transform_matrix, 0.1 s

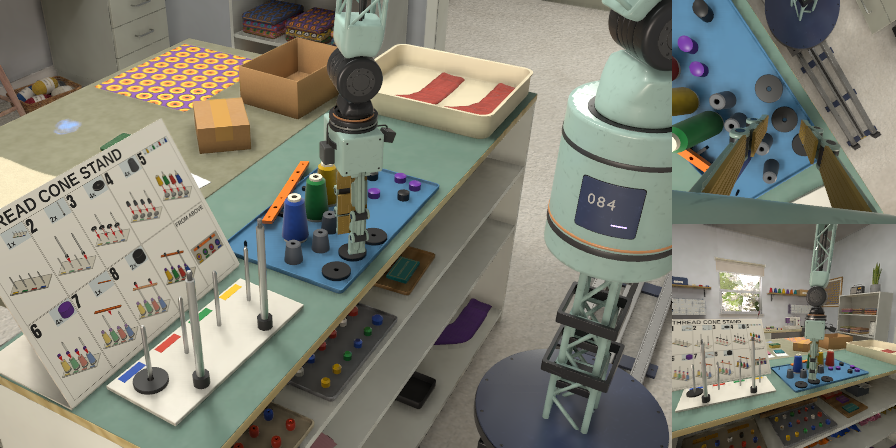R 426 -433 57, 0 0 -100, 67 74 0, 63. Base. Camera 1592 202 931, -73 -42 -54, -50 87 1
matrix: -0.741 0.672 0.000 0.426 0.672 0.741 -0.003 -0.433 -0.002 -0.002 -1.000 0.057; gripper: 0.063
base: 0.000 0.000 0.000

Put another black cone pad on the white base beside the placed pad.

matrix: -0.741 0.672 0.000 0.426 0.672 0.741 -0.003 -0.433 -0.002 -0.002 -1.000 0.051
